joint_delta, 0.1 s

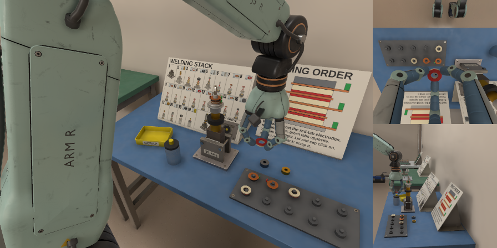R joints 18 4 106 4 59 -80, 391 -126 208, -1 0 -100, 50 87 0, 26, tips 0 -22 146, 18 10 146, -18 10 146. Torso joints 161. Base. Camera -42 -220 559, 66 50 -57, 55 -83 -8

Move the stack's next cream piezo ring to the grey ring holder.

R518536547505416475485t500504498i496497498m504498498 B500500500
